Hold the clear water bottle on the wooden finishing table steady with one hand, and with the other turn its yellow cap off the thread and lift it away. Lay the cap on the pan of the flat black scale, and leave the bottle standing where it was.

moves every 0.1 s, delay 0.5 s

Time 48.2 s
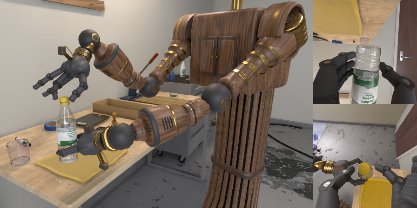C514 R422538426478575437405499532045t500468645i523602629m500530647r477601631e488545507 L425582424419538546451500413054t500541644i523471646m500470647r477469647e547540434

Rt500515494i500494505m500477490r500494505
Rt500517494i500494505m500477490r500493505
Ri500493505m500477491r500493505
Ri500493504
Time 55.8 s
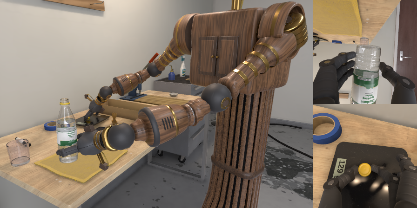C514 R387612592440576526525487596025t500477644i523578644m500520646r477586642e494536611 L425582424419538546451500413054t500541644i523471646m500470647r477469647e547540434

Rt500495500
Rt500495501
Rt500495501
Rt500495501
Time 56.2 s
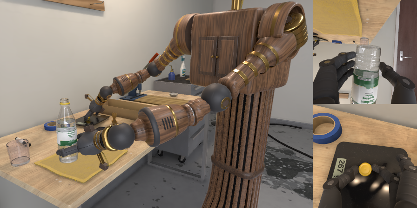C514 R387612592440576526524487596028t500477644i523578644m500523647r477586642e494536612 L425582424419538546451500413054t500541644i523471646m500470647r477469647e547540434

Rt500494501
hold
hold
R499494501t500490501i500507497m500505500r500505497
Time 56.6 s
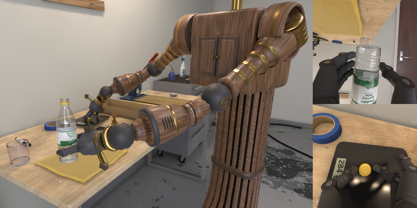C514 R387612592440576526524487596033t500474644i523578644m500525646r477586642e494536612 L425582424419538546451500413054t500541644i523471646m500470647r477469647e547540434

R498486503500501501500t500479500i500515492m500514500r500509494
R498475502t500480500i500516490m500519500r500511492
R501467497499499500500t500488500i500513491r500509493
R506470482497496498500i500510492r500507494
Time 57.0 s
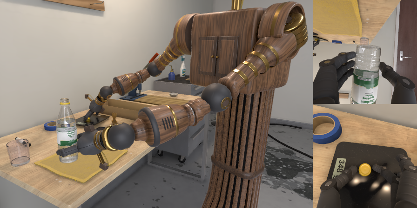C514 R387611592440576526524487596036t500472644i523578644m500526646r477586642e494536612 L425582424419538546451500413054t500541644i523471646m500470647r477469647e547540434

R511480467496494497500t500499500i500507495r500507494
R513491457495493497500i500505496r500504497
R512499453494491498500r500504496
R511502451493490499500
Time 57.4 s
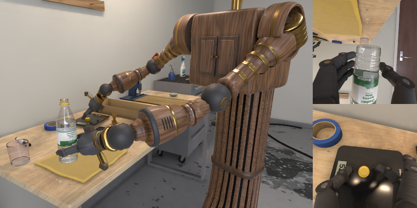C514 R387606592440575526525487596063t500457645i523591638m500537646r477594637e493530615 L425582424419538546451500413054t500541644i523471646m500470647r477469647e547540434

R511500451493490499500i500503497r500502498
R512497451493490500500i500503498
R512494451493491500500
R511491451493491501500i500502498
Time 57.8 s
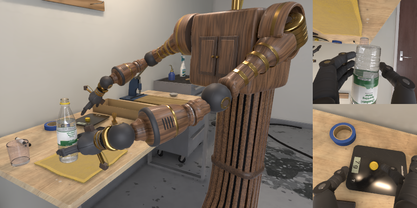C514 R390597580440578517517492598075t500452645i523602629m500545646r477600631e489521618 L425582424419538546451500413054t500541644i523471646m500470647r477469647e547540434

R510489452493490502500 Lt500488499i500504500m500507498r500508498
R510486453494490502500
R511484454494490502500
R511481454493490503500
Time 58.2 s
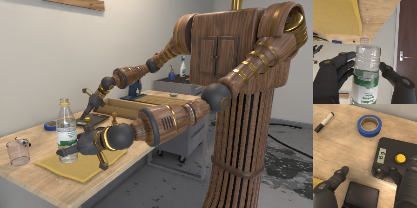C514 R395597557440580500502502600075t500452645i523601631m500545646r477602629e492532614 L425582424419538546451500413054t500541644i523471646m500470647r477469647e547540434

R511479455493490503500
R511477456494491504500
R511475457494491504500
R512473459494491505500
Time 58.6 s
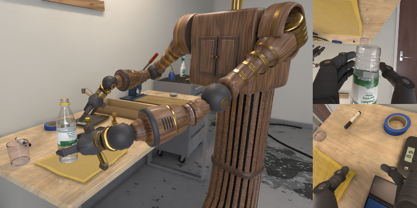C514 R399593538440578486490510599075t500452645i523602629m500545646r477603629e494541607 L425582424419538546451500413054t500541644i523471647m500470646r477469646e547540434

R512472460493491505500
R513471461494491505500
R514470461495490506500
R516473460496490507500
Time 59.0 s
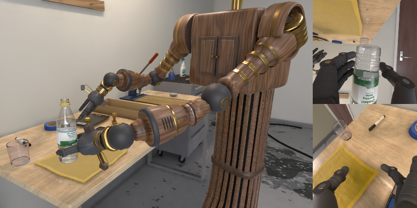C514 R404583515439573468473519594075t500452645i523602629m500545646r477603629e496550598 L425582424419538546451500413054t500541645i523471647m500470646r477469646e547540434

R517478458497490508500
R519484456499489508500
R521490455502488508500
R522497454504488507500
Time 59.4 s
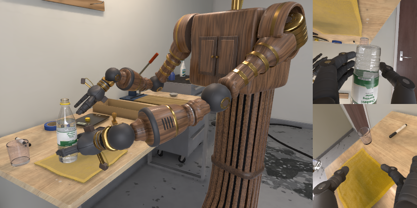C514 R409571496440565453459525588075t500452645i523602629m500545646r477603629e497557588 L425582424419538546451500413054t500541645i523471647m500470646r477469646e547540434

R524501455505488507500
R526501456506488507500
R526501456506489506500
R519501456505490505500
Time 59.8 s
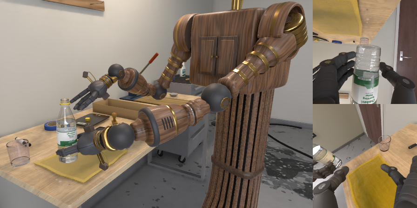C514 R416561477441556442443522579075t500452645i523602629m500545646r477603629e501566570 L425582424419538546451500413054t500541645i523471647m500470646r477469646e547540434

R511501457504491504500
R498503462502494502500
R486506467
R482506472
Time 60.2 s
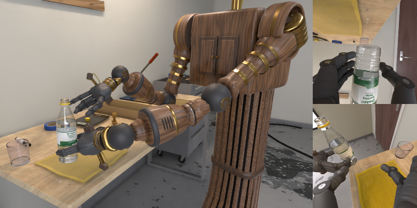C514 R425561459446554436429511570075t500452645i523602629m500545646r477603629e513572544 L425582424419538546451500413054t500541645i523471647m500470646r477469646e547540434

R484504477500500500500
R489502484
R493501489
R497500495
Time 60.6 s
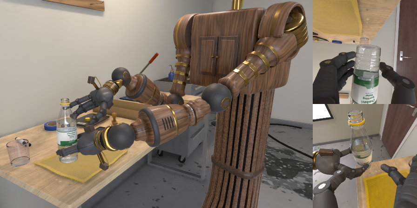C514 R431562438452556433419500559075t500452645i523602629m500545646r477603629e519569525 L425582424419538546451500413054t500541645i523471647m500470646r477469646e547540434

hold
R501499501
hold
Rt500504500m500495500
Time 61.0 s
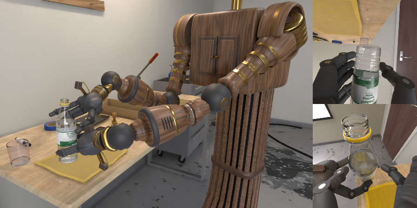C514 R424565427452556432419501558075t500452645i523602629m500545646r477603629e513565517 L425582424419538546451500413054t500541645i523471647m500470646r477469646e547540434

Rt500511500m500487500
R501499500t500511500
Rt500512500m500488500
Rt500500499m500499500
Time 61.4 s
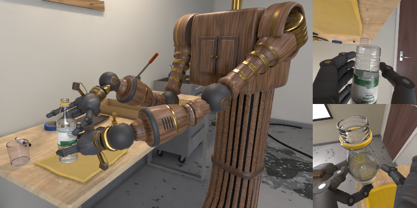C514 R423565426452556432419501558075t500452645i523602629m500545646r477603629e512564516 L425582424419538546451500413054t500541645i523471647m500470646r477469646e547540434

Rt500503499i500498502m500492499r500498502
Rt500508499i500494505m500485497r500494505
Rt500511499m500482497r500494505
Ri500494505m500484497r500494505
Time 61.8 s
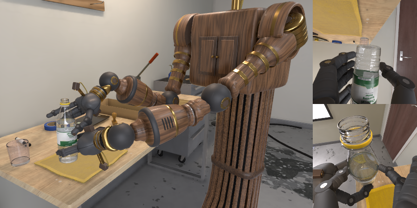C514 R423565426452556432419501558059t500459645i523602629m500537646r477603629e512564516 L425582424419538546451500413054t500541645i523471647m500470646r477469646e547540434

Rt500513499i500494505m500483497r500494505
Ri500493505r500493505
Rt500512498i500493505r500493505
Rm500482496r500494504
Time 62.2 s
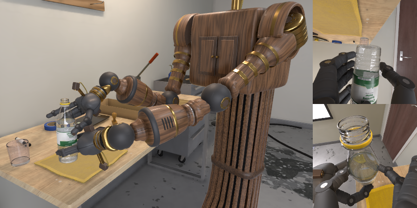C514 R423565426452556432419501558058t500460645i523601631m500535646r477601631e512564516 L425582424419538546451500413054t500542645i523471647m500470646r477469646e547540434

Ri500495503r500494504
hold
hold
Ri500498501r500499500
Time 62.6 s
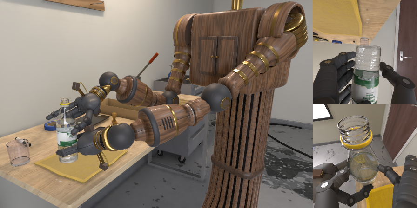C514 R423565426452556432419501558056t500461645i523593637m500535646r477593637e512564516 L425582424419538546451500413054t500542645i523471647m500470646r477469646e547540434

hold
Ri500497501r500499500
Rr500497501
Ri500497501r500496502
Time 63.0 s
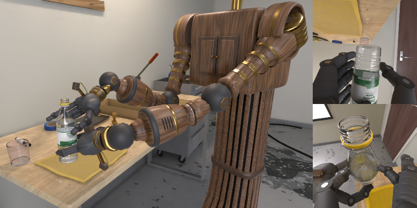C514 R423565426452556432419501558056t500461645i523586642m500535646r477586642e512564516 L425582424419538546451500413055t500542645i523471647m500469646r477469646e547540434

Ri500496502r500496502
Ri500496502r500496502 Lt500490499m500505499r500506499
Lt500497500i500501500m500502500r500502500
Lt500501500i500499500m500499500r500499500
Lt500502500i500498500m500498500r500498500
Lt500502500i500497500m500497500r500497500
Lt500504500i500496500m500496500r500496500
